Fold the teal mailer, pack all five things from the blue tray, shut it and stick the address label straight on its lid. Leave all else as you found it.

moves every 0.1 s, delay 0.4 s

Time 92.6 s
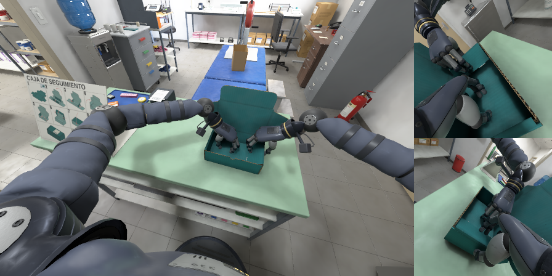C548 R548621339495600502405495532041t515519624i524575625m506575624r490541564l479539558e617567268 L516631350500600501405500530037t515479623i524426624m506427625r490459564l478461558e422572330 E516549

R502505502t500511498i500493499m500495499l500501499
R502504503t501512498i500494499m500495499
R502504503t501512498i499494499m500495499
R502504502t501513497i499493499m500495499r500501499l500500499
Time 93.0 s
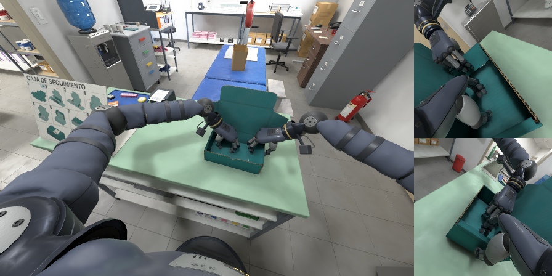C548 R549623339495600502405495532032t515523624i523570625m506571625r490541562l479539557e617568268 L516631350500600501405500530037t515479623i524426624m506427625r490459564l478461558e422572330 E516549

R502505502t500514497i499493499m500495499
Rt500514496i499492498m500495499
R501505503499500500500t501515496i499491498m500494499
Rt501516495i499491497m499493498r500500499l500500499
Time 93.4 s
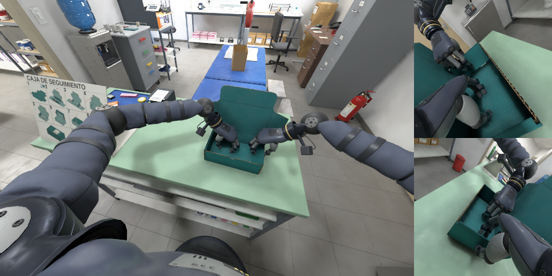C548 R550623339495600502405495532022t515528623i523566624m506566624r490541562l479540556e617568267 L516631350500600501405500530037t515479623i524426624m506427625r490459564l478461558e422572330 E516549

Rt501518495i499490497m499493497
Rt501519494i499490497m499492497r499500498l500501498
R500504503499500499500t501520494i499489497
R501504503m500491497
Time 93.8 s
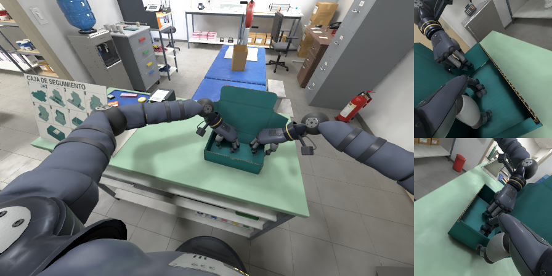C548 R551623339495600502405495531019t515530623i523564625m507564624r490542561l478540555e617568267 L516631350500600501405500530037t515479623i524426624m506427625r490459564l478461558e422572330 E516549

R501504503499500498500t501521493i499488496l501500500
R501504502499500498500t501522492m500490496
R501504502498500497500t501523492i498485495m500487495
R502505502498500496500t502524491
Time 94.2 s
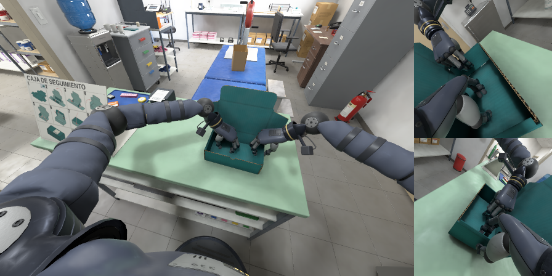C548 R551623338496600501405496532017t515532623i523563625m506564624r490542559l478541553e617568267 L516631350500600501405500530037t515479623i524426624m506427625r490459564l478461558e422572330 E516549

R502507502498499496500t502524491i498484495m499486494
R502509502t502525490i498484494m499486493
R502512502498500497500
R502515502498500496500t502526489i497484494m499486494l500500499e497498505
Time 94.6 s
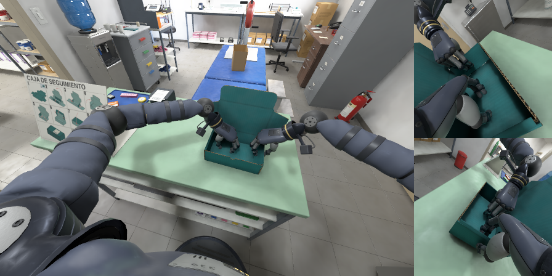C548 R552624338500600500405500532015t515534623i524563625m507564624r490542559l479541553e617567268 L516631350500600501405500530037t515479623i524426624m506427625r490459564l478461558e422572330 E516549

R502518502497500495500
R502521502497500495500t504530486r501500500
R503522501497500497500
R503523501497500498500t504531485i499487495m499490495r500499502
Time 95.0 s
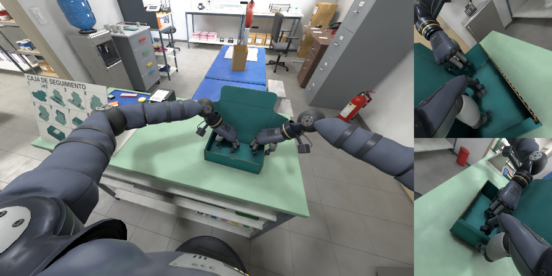C548 R552624339505600499405505531012t515535623i524561624m507562623r489542558l479541553e616566270 L517631350500600501405500530037t515478623i523426624m506427625r490459564l478461558e423572331 E516549

R503524501496501498500t504532484
R504525501t504533484i498488495m499491495r500499502
R504525500497501500500t504534483i497489495
Rt504535482m500492496r500500502l500501500
